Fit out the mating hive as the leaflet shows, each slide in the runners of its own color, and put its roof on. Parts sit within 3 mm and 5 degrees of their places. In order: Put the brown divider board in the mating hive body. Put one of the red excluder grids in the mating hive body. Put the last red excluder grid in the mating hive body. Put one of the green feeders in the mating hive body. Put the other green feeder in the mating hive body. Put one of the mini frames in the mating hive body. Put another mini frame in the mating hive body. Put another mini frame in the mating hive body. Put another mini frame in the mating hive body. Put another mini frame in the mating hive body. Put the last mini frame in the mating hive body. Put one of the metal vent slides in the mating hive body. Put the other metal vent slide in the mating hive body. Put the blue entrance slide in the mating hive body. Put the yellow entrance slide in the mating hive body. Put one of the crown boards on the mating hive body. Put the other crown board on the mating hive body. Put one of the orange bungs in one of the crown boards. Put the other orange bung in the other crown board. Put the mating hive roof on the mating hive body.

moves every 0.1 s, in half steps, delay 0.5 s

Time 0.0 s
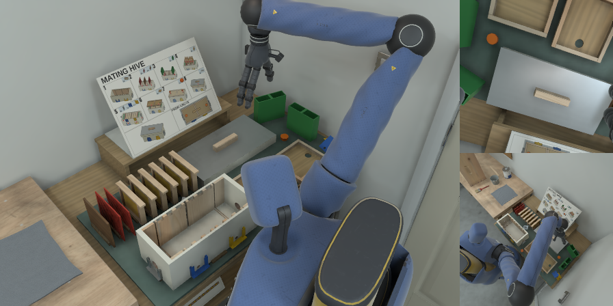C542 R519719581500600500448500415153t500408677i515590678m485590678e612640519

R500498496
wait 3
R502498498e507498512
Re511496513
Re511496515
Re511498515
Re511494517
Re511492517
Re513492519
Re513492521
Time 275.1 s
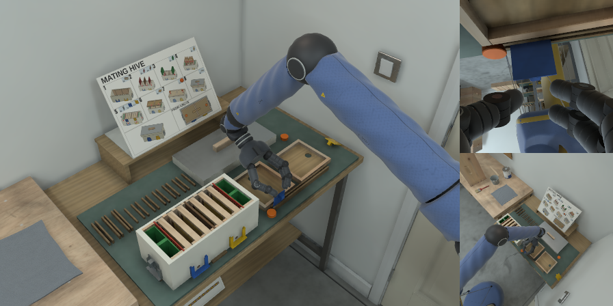C542 R536771512556557440579483558029t500474677i515524678m485525678e550628484

R509492491528508526500t500499500i500499500m500501500
R509492491530508526500t500503499i500498499m500498499
R510494493530508526500t500499500i500501500m500501500
R510494493530506526500t500503500i500498500m500498500
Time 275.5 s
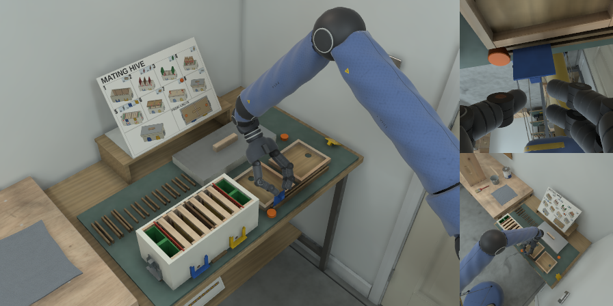C542 R536771512542574448585488552020t500478676i515520678m485521678e566614487

R509496491530506524500t500505498i500496499m500496499
R511498491532508524500t500507498i500495499m500495499
R509498491532508524500t500498501i500502501m500500501
R509498491532508524500t500495502
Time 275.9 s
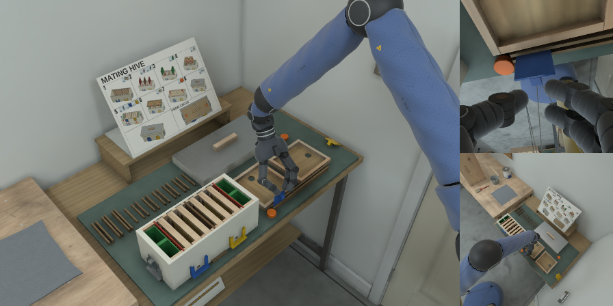C542 R538770511521591466590496544016t500480676i515518677m485520677e583601486

R509500491531508522500
R509502489531508522500
R507502490531508522500i500501500
R509504489531508522500
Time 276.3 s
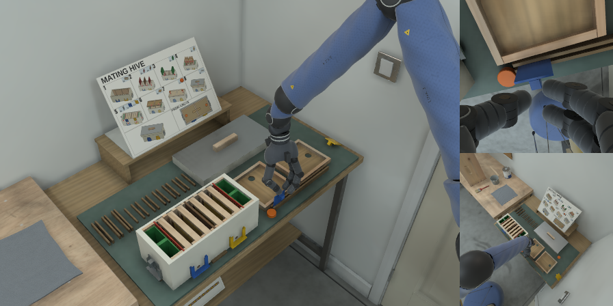C542 R539770510503599486592503539008t500485674i515514677m485517677e594592482

R509504491531508520500
R507504492533508520500
R505506492529506518500
R505508492523504515500
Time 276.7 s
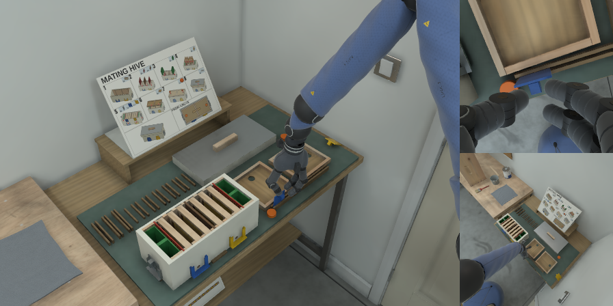C542 R540771509488599506593509535016t500480676i515518678m485518678e600587480

R504506496512502507500
hold
hold
R504496498
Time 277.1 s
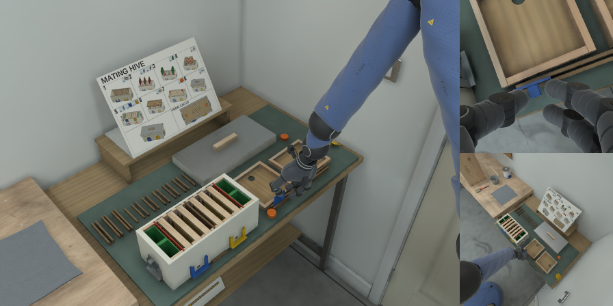C542 R541772508474592529593516533017t500480676i515519678m485518678e598587480

hold
R500498496498502498500
R498502496496502496500
R498506496496502496500
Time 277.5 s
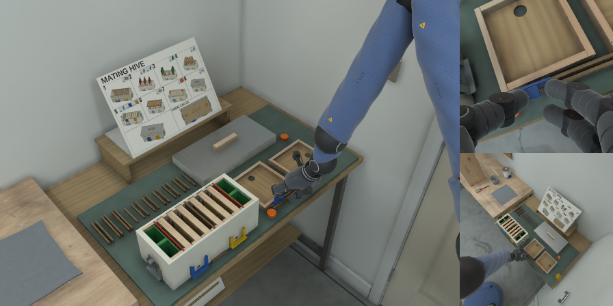C542 R541773507470588536593518533017t500480676i515519678m485518678e596589480

R498508496496502496500
R500510498
R502510498e485516511
R502510500e485516511
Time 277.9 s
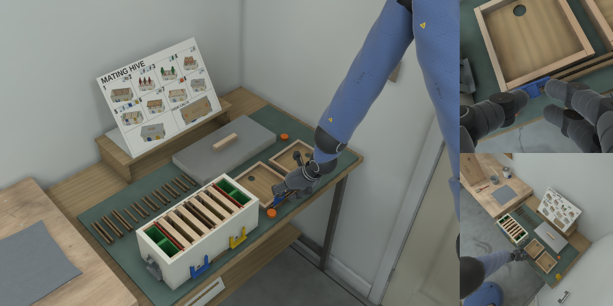C542 R541773507471589536593517532017t500480676i515519678m485518678e595589480

R500510500
R498508502
R498506504
R498502504
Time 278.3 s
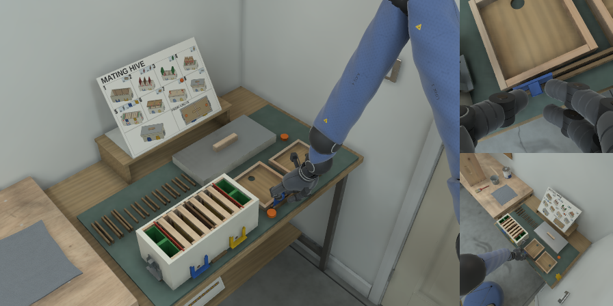C542 R540776506474590534594516531017t500480676i515519678m485518678e593590481

R498502504
Rt500499501
hold
R500498502500500500500
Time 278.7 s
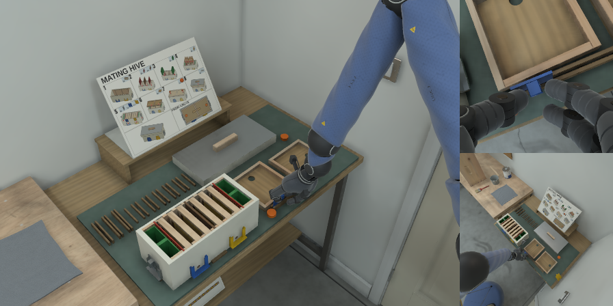C542 R540778507474590534594516531017t500480676i515519678m485518678e591592482

Rt500497502
Rt500500501i500497500m500498500
Rt500503501i500495500m500495500
Rt500504500i500495500
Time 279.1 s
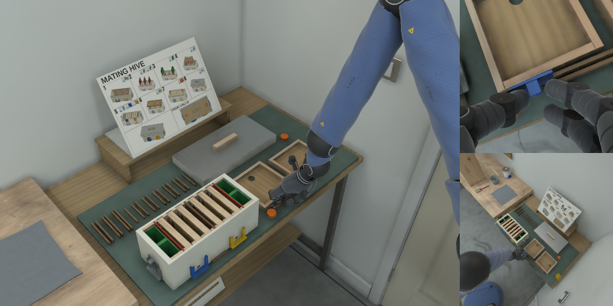C542 R539779507474591533594516531014t500482676i515519678m485518678e591593483

Rt500504500i500495500m500495500
Rt500499500i500499500m500495500
Rm500495500
Ri500500499m500495500
Rt500502500i500497499m500499500
Rt500505498i500494498m500498498
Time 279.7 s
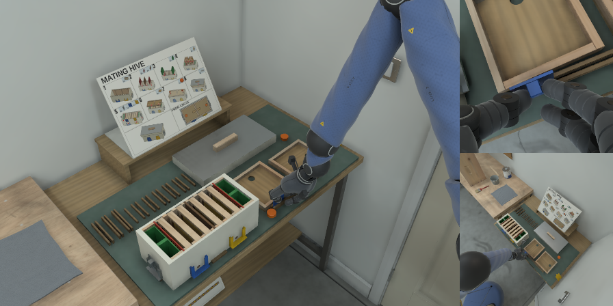C542 R539779507474591533594516531008t500485676i515515679m485514678e591593483

Rt500509497i500492497m500496497
Rt500509496i500491497m500495497
R502492502t500506498i500493498m500499500
R502488500t500502499i500495498m500502501
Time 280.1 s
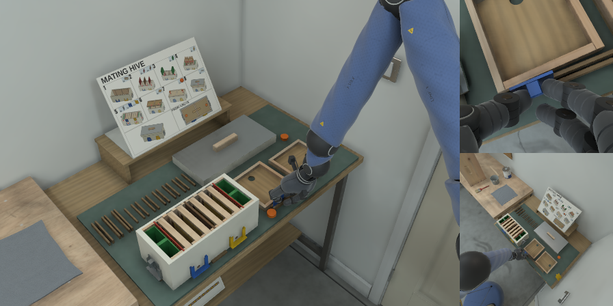C542 R539779507474591533594516531005t500484676i515515678m485509678e591593483

R504478498i500494498
R504466496
R505460482
R504462464
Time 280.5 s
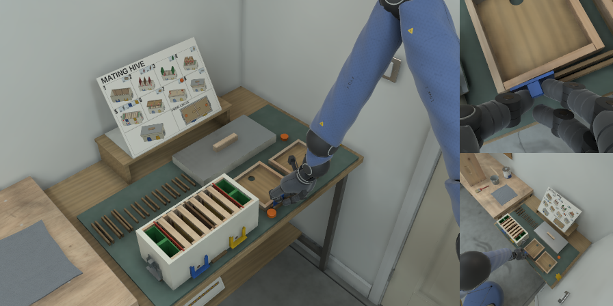C542 R539779508474591534594516531001t500487676i515515678m485505675e591593483

R492464438i500495498
R479470417e485488479
R464478408500500502500t500504499i500494498e499516514
R452484409t500503499e513544553
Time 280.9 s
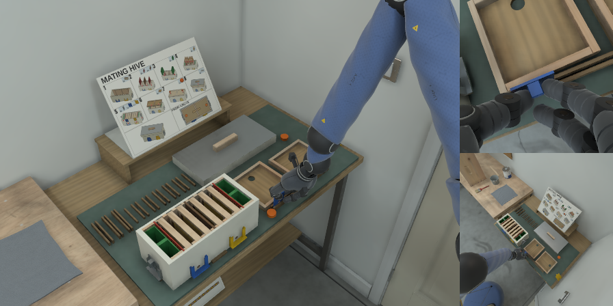C542 R539774507474590534594516531003t500486676i515515679m485507676e594588479

R443488415t500504499e505566574
R437486420502502500500t500505499i500493498m500499500e476568562
R431488422t500506498i500492497m500498499e439550524
R427490420502500502500t500507497
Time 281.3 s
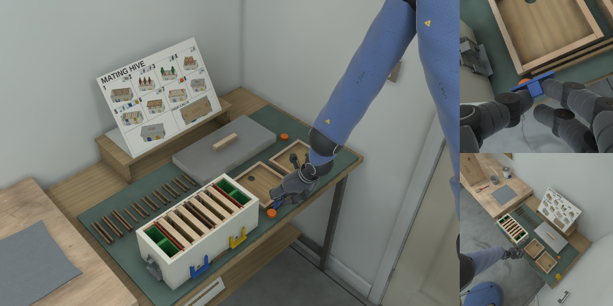C542 R537767493474590534594516531003t500486676i515515678m485508677e595585475

R427490422502500502500t500505498
R425492425502500502500t500506498i500491497
R423494429t500503499i500493498m500501501e412522467
R425494431500500502500t500502499i500494498m500502501e415520461
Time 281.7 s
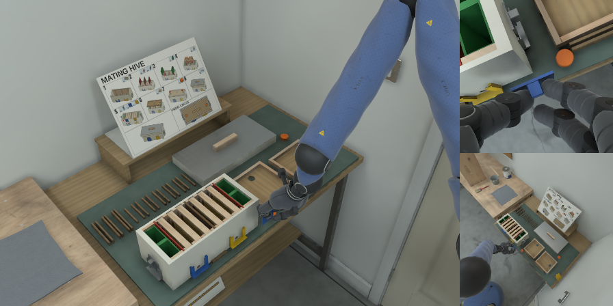C542 R524765475473590534594516531003t500486676i515515679m485507677e590596485

R425492431e421518455
R425492429502500502500
R423494429
R422494435
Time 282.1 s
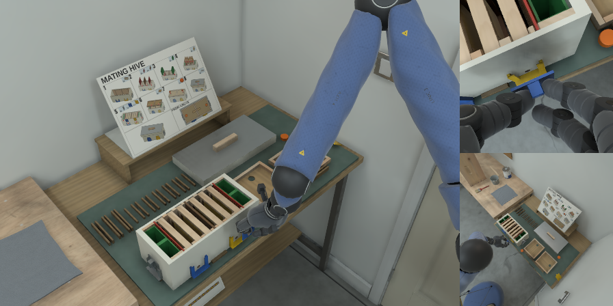C542 R508763459473589536594516530001t500487676i515515679m485506676e571599477

R434500464
R450504499
R469504516498500504500
R483502517
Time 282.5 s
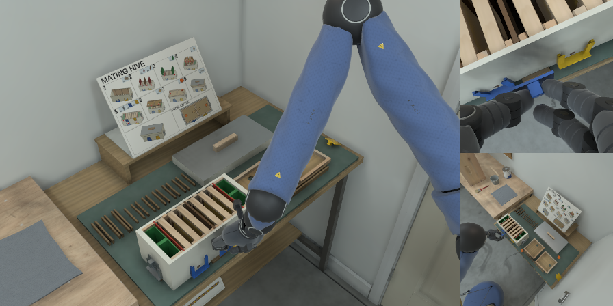C542 R491762444473589537594516530003t500486676i515515679m485508677e554601465

R495498508
R500496502
hold
hold
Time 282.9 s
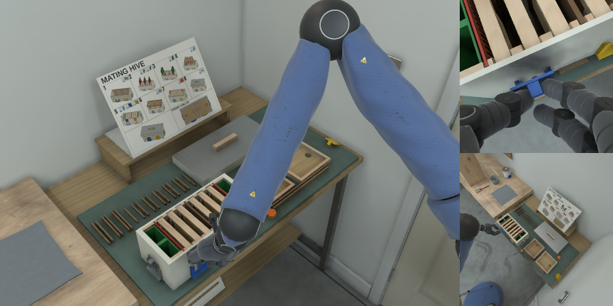C542 R478763438473589537594516530003t500486676i515515679m485508677e548605461

R502498500
R502498500502498500500
R502500502504498502500e487502487
R502500502506500502500e485502483
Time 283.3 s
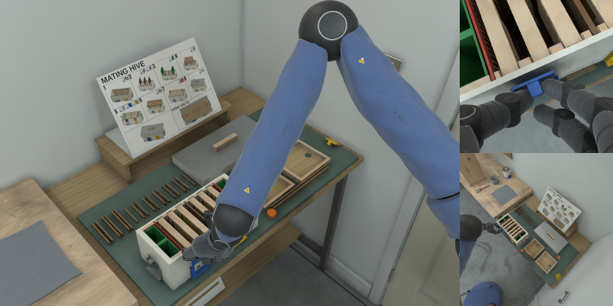C542 R476764440472589537594518530003t500486676i515515679m485508677e548605462

R502500502506500502500e483506487
R502502502
R502506502502500500500
R502508502
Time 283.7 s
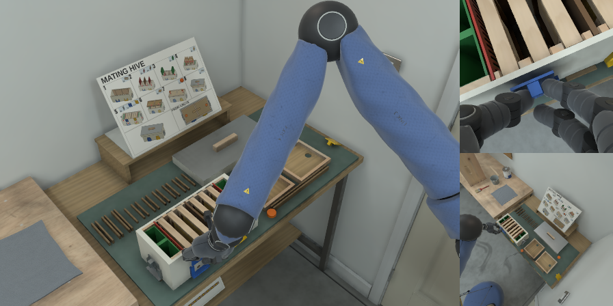C542 R476764440471588538594518531003t500486676i515515679m485508677e547605461

R500510500
R500514500498500498500
R500518502496500496500
R502520502494500496500
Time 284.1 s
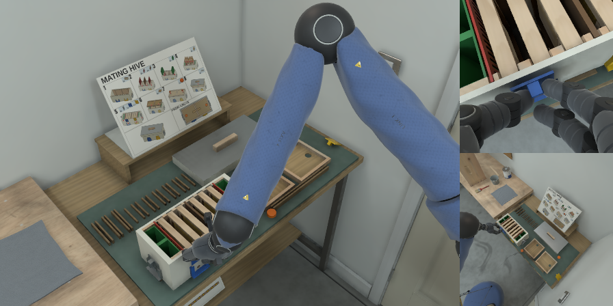C542 R476766441471587541594517531003t500486676i515515679m485508677e545605458

R502522500
R504524500
R504520498
R502512498500500500500
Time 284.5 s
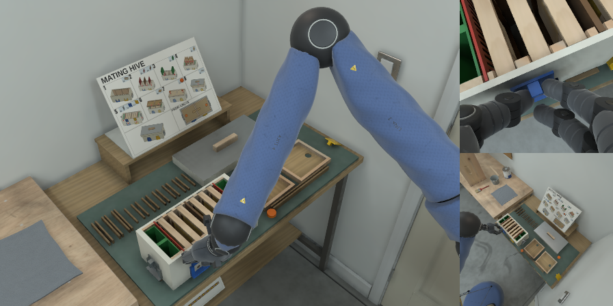C542 R475769441472588539594516531003t500486676i515515679m485508677e543608459

hold
hold
hold
hold
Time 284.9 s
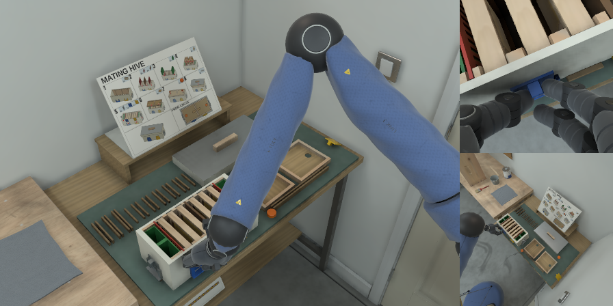C542 R476775441473589538594515531003t500486676i515515679m485508677e541612461

Rt500501500i500497499
Rt500501500i500499500
Rt500498500i500502500m500502500
Rt500497500i500503500m500503500
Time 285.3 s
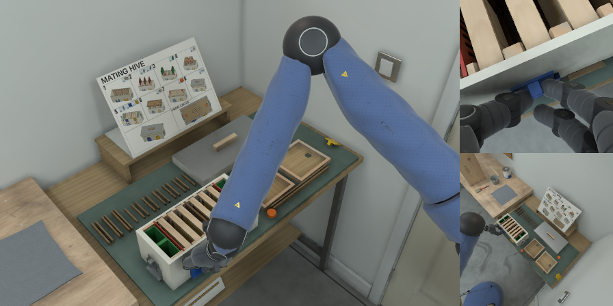C542 R476776441473589538594515531003t500486676i515515679m485508677e540612461

Rt500496500i500504500m500505500
Rt500494500i500504500m500508501
Rt500493500i500503499m500508501
Ri500501499m500506501
Rt500494501
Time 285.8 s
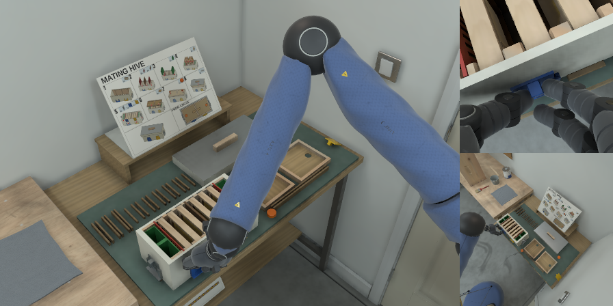C542 R475776441473589538594515531005t500485676i515516679m485508677e540612461

Rt500494502m500502501
R502496500t500494502
R502496498t500494502m500501500
R506488496
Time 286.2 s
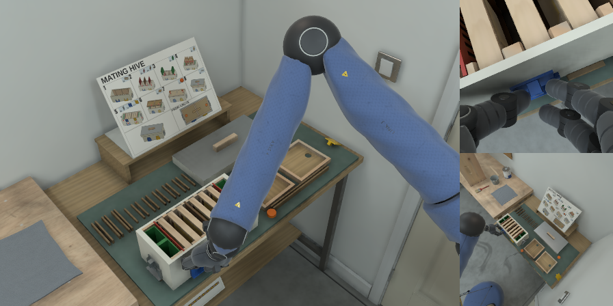C542 R476776441473589538594515531015t500481675i515520679m485516677e540612461

R509474491t500495502
R513458489
R515446487t500502500
R513448487t500505499e522470493
R509462489
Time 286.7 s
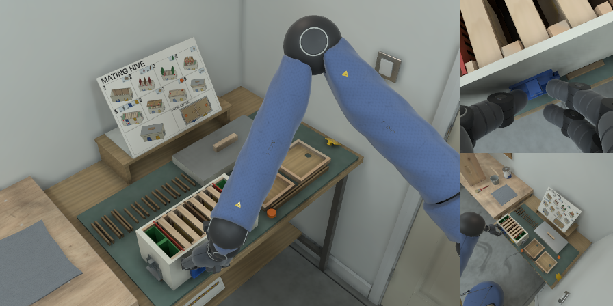C542 R476775441473589538594515531019t500478676i515520678m485519678e541612461

R506478494
R504490498
hold
hold
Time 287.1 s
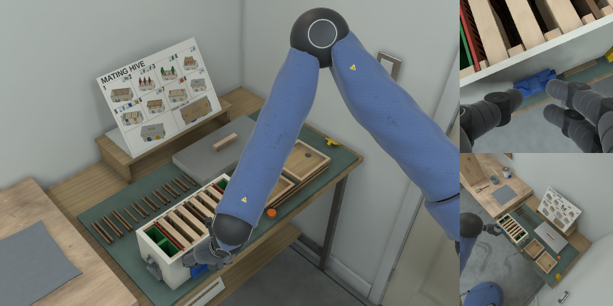C542 R478765438473589538594516531021t500476677i515520678m485519678e546605460

hold
hold
R531494516498492498500t500496500i500504500m500505500e527488516
R560490532494486494500t500488500i500512500m500513500e563482548
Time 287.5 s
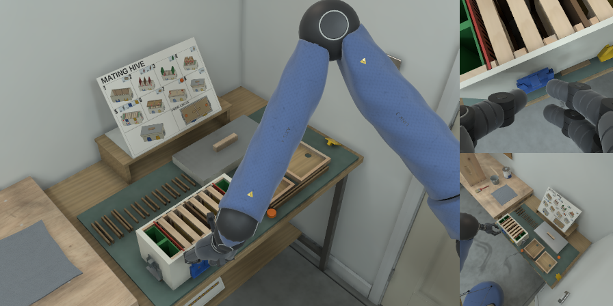C542 R479763438473589538594515531018t500479677i515520678m485519678e548603459

R575488541492482495500t500482500i500518500m500518500e582480559
R571492548492482493500t500486500e579470541
R566494554492480493500e583474543
R566496556491480491500e590488558
R570500560491480491500e596498564
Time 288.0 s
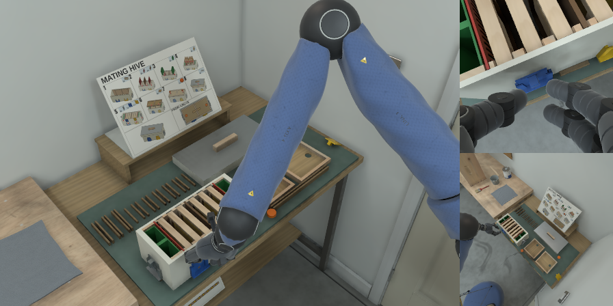C542 R483763440473589536593514534022t500477677i515521678m485521678e554600463

R572500566491478491500e598496556
R577496571491476489500e601492548
R581496573491474487500e599492538
R581498575491474487500e592492528
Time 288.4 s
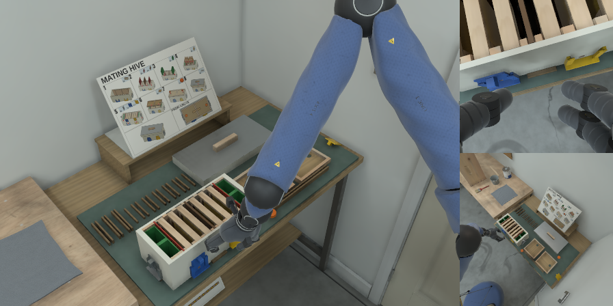C542 R497762450473593526588513546054t500461677i515537678m485537678e573594474

R577502577491474487500e571490516
R569504582495476486500e538482496
R564506586497476484500e517486491
R562506588499474484500
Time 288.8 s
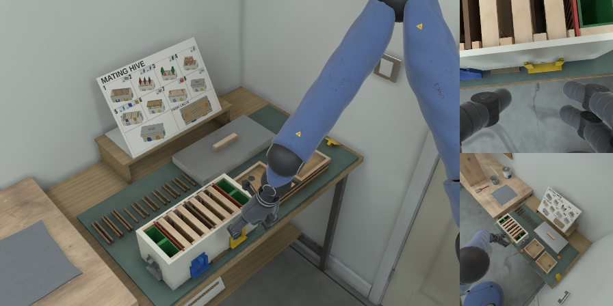C542 R512762465477596516579510560055t500461677i515538678m485538678e596592484

R560506590501474484500
R562508590501474484500
R562508588501474482500
R560508588501476484500
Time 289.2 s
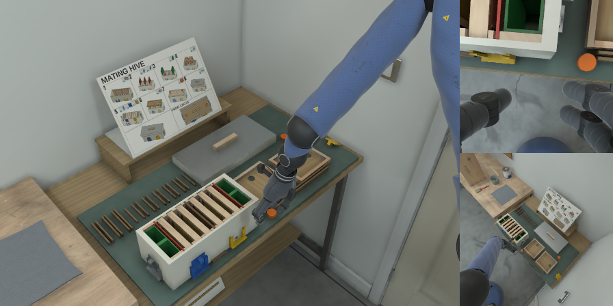C542 R528764482484598507567506574055t500461677i515538678m485538678e607588484

R560508588501476484500
R562508588501474484500
R560508588501474484500
R560508586501474484500
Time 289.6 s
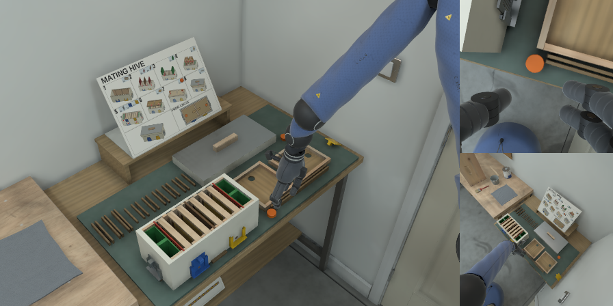C542 R542766504496600504549499587055t500461677i515538678m485538678e609588483

R560510586501474484500
R562510588501476484500
R560508588501476484500
R560508586501474484500
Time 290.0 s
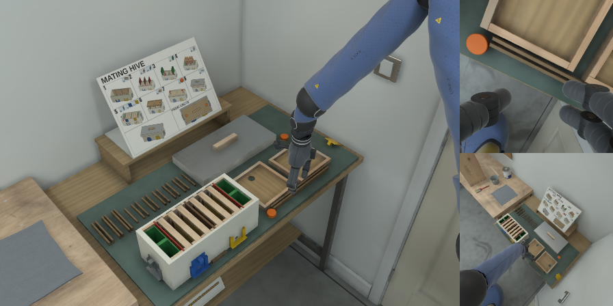C542 R553769522505600504533495594055t500461677i515538678m485538678e604589484

R560508586503474484500
R559508584503474484500
R555508579501476486500e457546523
R546506563501480488500e467542522
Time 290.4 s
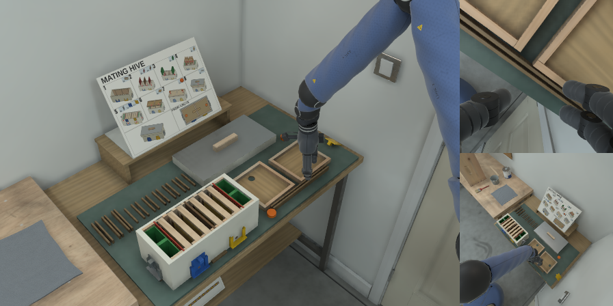C542 R566771541515599505514493599055t500461677i515538678m485538678e595594485

R535504550501484490500
R531502544503486492500e450538507
R529504548503486492500e424544497
R529506550503486492500e407556492
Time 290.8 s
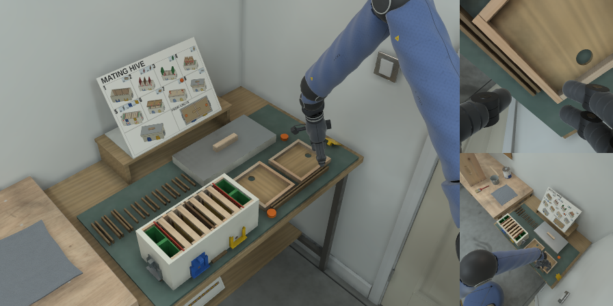C542 R578774560525596509494492599055t500461677i515538678m485538678e586600487

R525508553505484492500e409562492
R525508555506484494500e418570497
R524508559506484494500e426576503
R519508555506486494500e442572508
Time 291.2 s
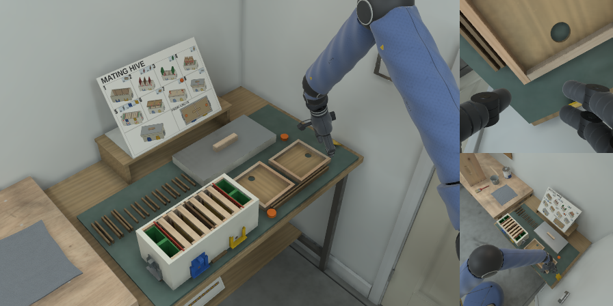C542 R586775572530594513481492598055t500461677i515538678m485538678e576606487

R512508539504490496500e463558510
R507504520502494500500e481538509
R504498506
hold
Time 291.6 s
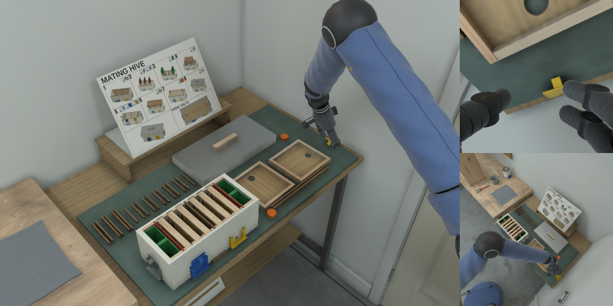C542 R591778584534592519470491595055t500461677i515538678m485538678e558619485

hold
R502498500
hold
hold
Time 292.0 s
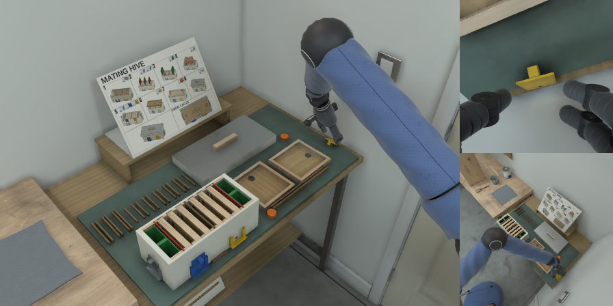C542 R594780592536591523464490593055t500461677i515538678m485538678e553625485

hold
R502498500
hold
hold
